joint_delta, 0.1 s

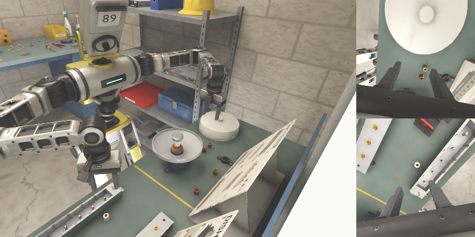R joints 93 63 -88 117 -87 93 95, 388 -256 133, 0 0 -100, -65 -76 0, 54. L joints 99 68 -94 112 95 -93 -46, 399 308 143, 0 0 -100, 100 1 0, 60. Torso joints 422. Base. Camera 824 -459 668, -53 65 -54, 76 65 4

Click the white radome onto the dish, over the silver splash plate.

L477562499466475510404500
